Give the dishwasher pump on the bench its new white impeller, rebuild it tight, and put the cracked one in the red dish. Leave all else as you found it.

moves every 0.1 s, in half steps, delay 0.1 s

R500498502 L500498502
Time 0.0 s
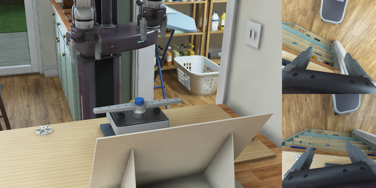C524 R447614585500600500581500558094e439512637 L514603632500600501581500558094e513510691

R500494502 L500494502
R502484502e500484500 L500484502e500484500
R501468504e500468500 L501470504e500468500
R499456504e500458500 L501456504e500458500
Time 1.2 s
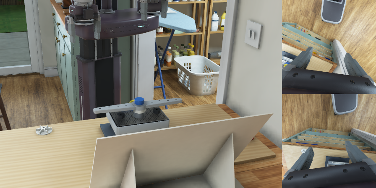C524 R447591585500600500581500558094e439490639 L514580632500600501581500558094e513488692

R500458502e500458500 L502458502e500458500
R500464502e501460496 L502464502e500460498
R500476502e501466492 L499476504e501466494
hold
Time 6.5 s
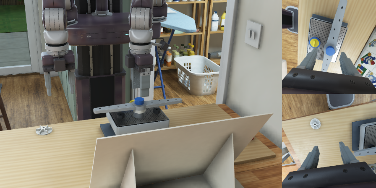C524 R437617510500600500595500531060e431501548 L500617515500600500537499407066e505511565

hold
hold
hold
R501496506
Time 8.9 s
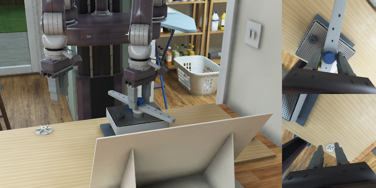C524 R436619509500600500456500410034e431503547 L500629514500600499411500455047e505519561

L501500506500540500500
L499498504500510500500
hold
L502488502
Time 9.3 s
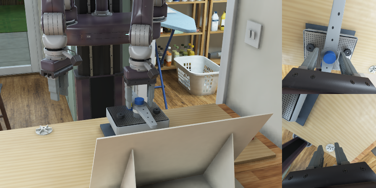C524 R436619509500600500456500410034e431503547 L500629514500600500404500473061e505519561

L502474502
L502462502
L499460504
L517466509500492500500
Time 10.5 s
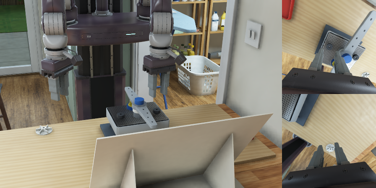C524 R436619509500600500456500410034e431503547 L515620519499600500415499448034e514510566

hold
hold
L500508502500524500500
L500520500500544500500
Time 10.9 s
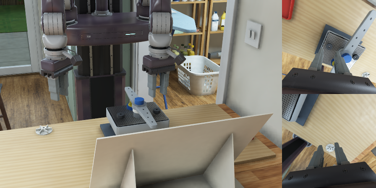C524 R436619509500600500456500410034e431503547 L515621519500600500414500450034e513511565

L500536500500534500500
L500548502
L500548502
L502544502
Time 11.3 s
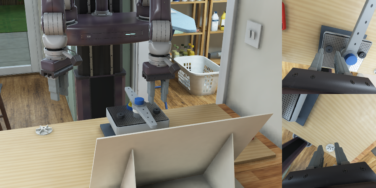C524 R436619509500600500456500410034e431503547 L514629519500600501405500467034e514518561

L502534502
L501526504498500500466
L500514502
hold
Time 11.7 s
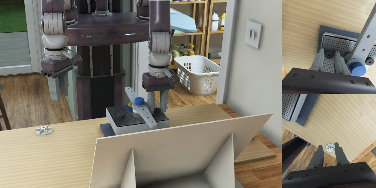C524 R436619509500600500456500410034e431503547 L514636519500600500405500467025e514521560

hold
L501506504500492500500
L501506504500454500500
L501506504500412500500
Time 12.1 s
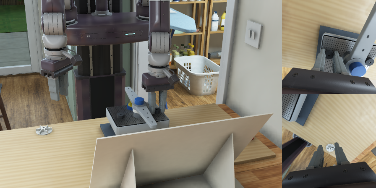C524 R436619509500600500456500410034e431504546 L514636519500600499407500462025e514521560

L501506504500390502500
L501506504500388502500
L501506504500388502500
L501506504500388502500
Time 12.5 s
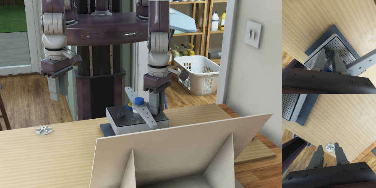C524 R436619509500600500456500410034e431503546 L514636519501600499461500408025e513521560

L501506504500390502500
L501506504500388502500
L501506504500386502500
L501506504500388502500
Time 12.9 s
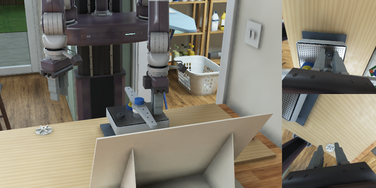C524 R436619509500600500456500410034e431503546 L514635519501600500541500409025e513522560

L501506504500386502500
L501506504500386502500
L501506504500388502500
L501506504500388502500
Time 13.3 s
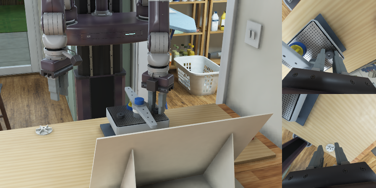C524 R436619509500600500456500410034e431503546 L514635519501600500595499468025e513522560

L501506504500388502500
L501506504500388502500
L501506504500386502500
L501506504500388502500
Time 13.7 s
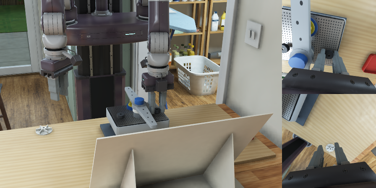C524 R436619509500600500456500410034e431503546 L514635519501600501588499548025e513522560

L501506504500388502500
L501506504500386502500
L501506504498388502500
Re500500502 L501506504498386502500e503500492
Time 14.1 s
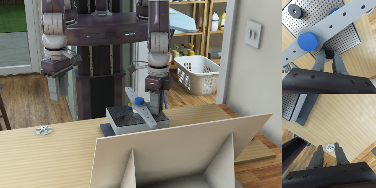C524 R436619509500600500456500410034e431503546 L514635519500600501514499599025e513522560

R502498502 L501506504500388502500
L501506504500386502500
L501506504500388502500
L501506504500386502500
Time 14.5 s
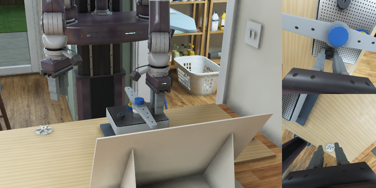C524 R436619509500600500456500410034e431504547 L514635519500600500446499584025e514521559

L501506504500386500500
L501506504500396500510
L501506504500434500508
L502502502500482500500
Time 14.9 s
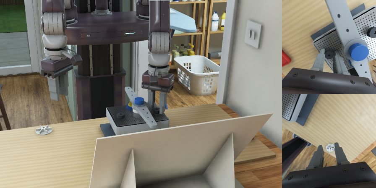C524 R436619509500600500456500410034e431504547 L514636519500600500403500523034e514522559

L500496502500542500500
L499496504498588500500
L499498504498608500500
L502498502500612500500
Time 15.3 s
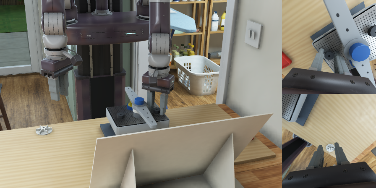C524 R436619509500600500456500410034e431503547 L514636519500600500419500558033e514522559

L502498500500612498500
L502500502500612498500
L500498502500612500500
L500498502500614500500
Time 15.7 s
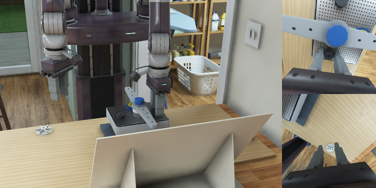C524 R436619509500600500456500410034e431503547 L515636519500600500488500599033e514522559

L500498502500612500500
L500498502500612500500
L502498502500614498500
L502498502500614498500
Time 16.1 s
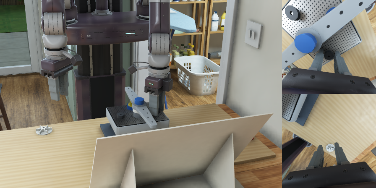C524 R436619509500600500456500410034e431503547 L514636519500600501566500575033e513522560

L500498502500612500500
L499498504500612500500
L501500504500614500500
L502500502500612498500
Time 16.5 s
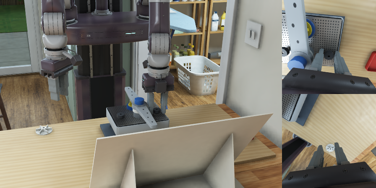C524 R436619509500600500456500410034e431503547 L514636519500600500600500501033e513522560

L502498502500614498500
L500498502500612500500
L500498502500612500500
L502498502500614500500
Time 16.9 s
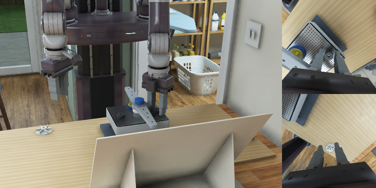C524 R436619509500600500456500410034e431503547 L514636519500600500568500427033e513522560

L500498502498614498500
L500498502498614498500
L500498502500612500500
L502500502500612500500
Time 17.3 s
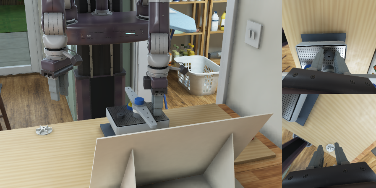C524 R436619509500600500456500410034e431503547 L514636519500600500490500400033e513522560

L502500502500614500500
L500498502500612498500
L499498504500612498500
L499498504500604500500
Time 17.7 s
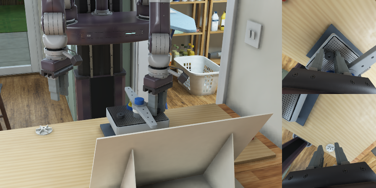C524 R436619509500600500456500410034e431503547 L514636519500600500420500440033e513522560

L502498502500566500500
L502498502498526500500
hold
hold
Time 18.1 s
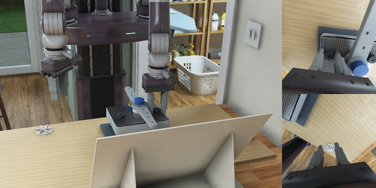C524 R436619509500600500456500410034e431503547 L515636519500600500403500477033e513522560

L500498502500498500467
hold
hold
hold
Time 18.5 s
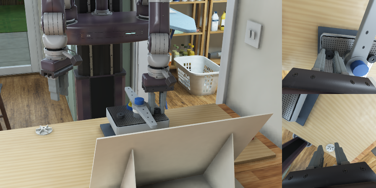C524 R436619509500600500456500410034e431503547 L514636519500600499403500477025e513522560

L502498502500492500500
L502498502500456502500
L502498500500418502500
L502498500500400502500
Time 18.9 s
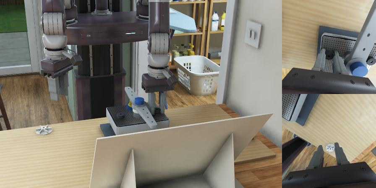C524 R436619509500600500456500410034e431503547 L514636519500600500410500456025e513522560

L502498500500396502500
L502498500500394502500
L502498500500394502500
L502498502498394500500
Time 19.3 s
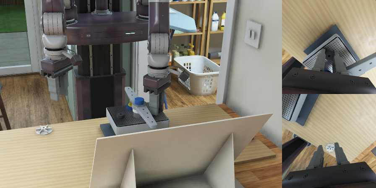C524 R436619509500600500456500410034e431504547 L514636519500600500466500406025e513522560

L502498502498394500500
L502498502500394500500
L502498502498394502500
L502498502498394502500
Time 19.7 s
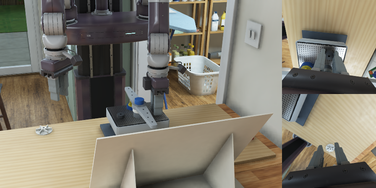C524 R436619509500600500456500410034e431503547 L514636519501600500543500410025e513522560

L502498502500394500500
L502498502500394500500
L501498504500394500500
L501498504500394502500
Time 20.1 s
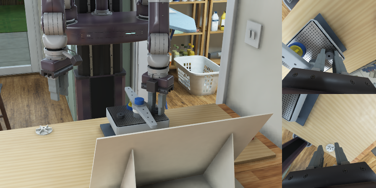C524 R436619509500600500456500410034e431503547 L514636519501600500594500466025e513522560

L501498504500396502500
L501498504500394502500
L501498504500394502500
L501498504500394502500
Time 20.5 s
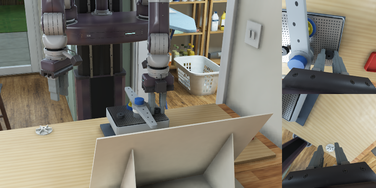C524 R436619509500600500456500410034e431503547 L514636519501600501591499542025e513522560

L499498504498394502500
L499498504498396502500
L499498504498396502500
L500498502498394502500
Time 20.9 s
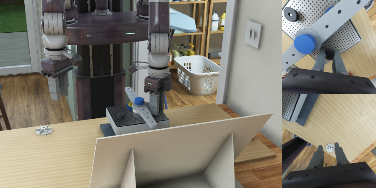C524 R436619509500600500456500410034e431503547 L514636519500600501535499594024e513522560

L500498502498394502500
L500498502498396502500
L500498502498394502500
L500498502498394502500
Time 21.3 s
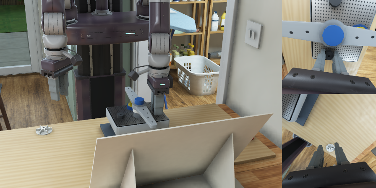C524 R436619509500600500456500410034e431503547 L514636519500600501459499591024e514522560

L500498502500394502500
L500498502500394502500
L500498502500400500510
L500498502500438500508
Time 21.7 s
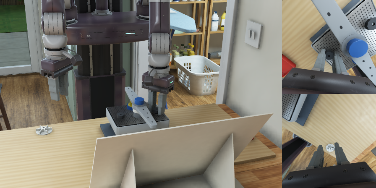C524 R436619509500600500456500410034e431503547 L514636519500600500407500536024e513522560

L500498502500476502500
hold
L502498502500508500500
L502498502500548498500
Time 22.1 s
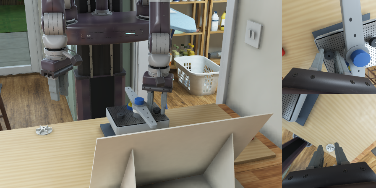C524 R436619509500600500456500410034e431503547 L514636519499600500402499518032e514522560

L500498502498590500500
L500500502500608500500
L502498502500612500500
L502498502500612500500
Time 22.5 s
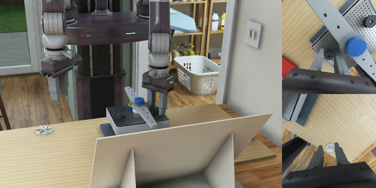C524 R436619509500600500456500410034e431503547 L514636519500600500432500573032e514523560

L499498504500614500500
L499500504500612498500
L500498502500612498500
L502498502500614500500
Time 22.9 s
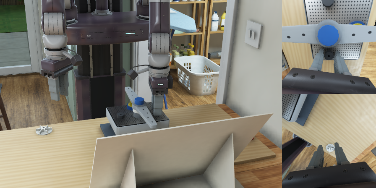C524 R436619509500600500456500410034e431503547 L514636519500600501509499600032e513523560

L502498502500612500500
L502498502500612500500
L500498502500612500500
L500498502500612500500
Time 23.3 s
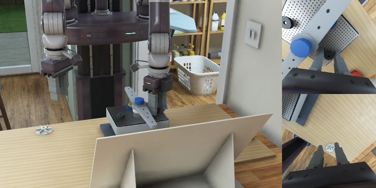C524 R436619509500600500456500410034e431503547 L515636519500600501580500560032e513523561

L500498502500612498500
L502498502500612498500
L502498502500612500500
L502498502500612500500
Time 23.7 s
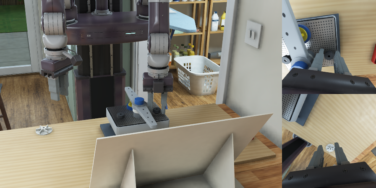C524 R436619509500600500456500410034e431503547 L514636519501600501598500480032e513523561

L500498502500612500500
L500498502500614500500
L500498502498614500500
Re500502500 L502498502498612498500e501496494
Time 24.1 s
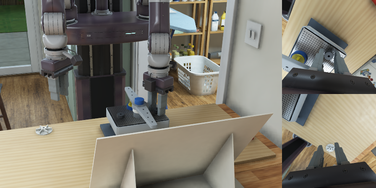C524 R436619509500600500456500410034e431503547 L514636519500600500541500409032e513523561

L502498502500612498500
L500500502500612498500
L500500502500612500500
L499498504500614500500
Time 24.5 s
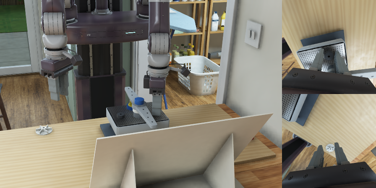C524 R436619509500600500456500410034e431504547 L514636519500600500470500405032e513522560

L501498504500612500500
L500498502498612500500
L500498502498604500500
L500498502500566500500
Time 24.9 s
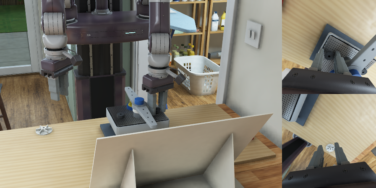C524 R436619509500600500456500410034e431504547 L514636519500600499409500458032e513522560

L502498502500524500500
L502498502500504500500
hold
L500498502500500500468
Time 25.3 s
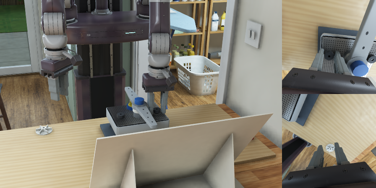C524 R436619509500600500456500410034e431504547 L514636519500600500403500476032e514522560

hold
hold
hold
L502498502500492500500
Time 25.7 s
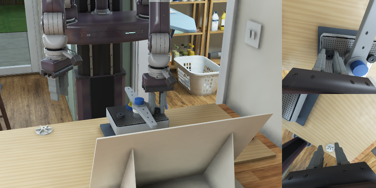C524 R436619509500600500456500410034e431504547 L514636519500600500403500476024e514522560

L502498502500454500500
L502496502500412500500
L502496502500392500500
L502496502500388500500
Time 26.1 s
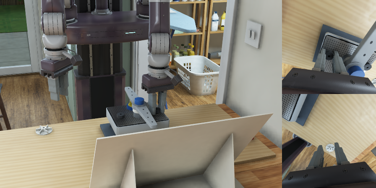C524 R436619509500600500456500410034e431504547 L514636519500600500422500438024e513522560

L502496502500386500500
L502496502498386500500
L502496502498386500500
L502496502500388502500
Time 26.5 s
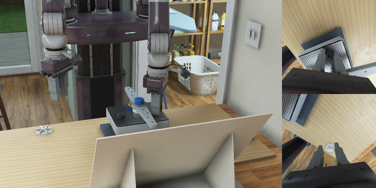C524 R436619509500600500456500410034e431504547 L514636519501600500494500400024e513522560

L502496502500386502500
L502496502498388502500
L502496502498386500500
L502496502500386500500
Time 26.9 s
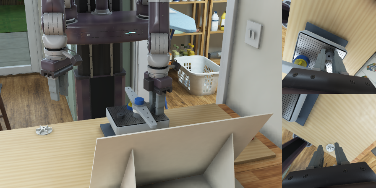C524 R436619509500600500456500410034e431504547 L514636519501600500578500437023e513522560

L502496502500388502500
L502496502498388502500
L502496502500386500500
L502496502500388500500
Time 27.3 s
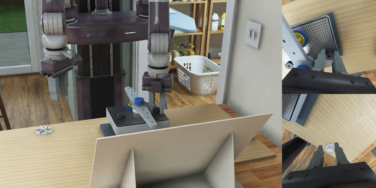C524 R436619509500600500456500410034e431504547 L514636519500600500600500505023e513522560

L502496502500388502500
L502496502498388502500
L502496502498388500500
L502496502500386502500
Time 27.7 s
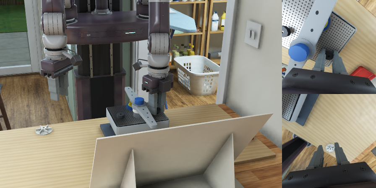C524 R436619509500600500456500410034e431504547 L514636519500600501555499584023e513522560

L500496502500388502500
L502496502498388502500
L502496502498386500500
L502496502500386500500
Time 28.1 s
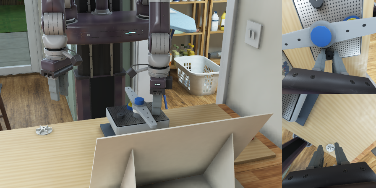C524 R436619509500600500456500410034e431504547 L514636519500600501485499599023e513522560

L500496502498386502500
L500496502498386502500
L502496502500388500500
L502496502500396500510
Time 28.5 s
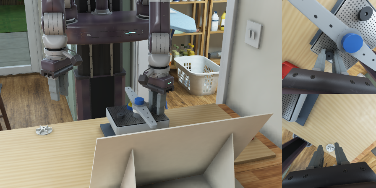C524 R436619509500600500456500410034e431504547 L514636519500600500416499555023e513522561

L502498502498434500500
L500498502500474500500
L500498502
L500498502500508500500
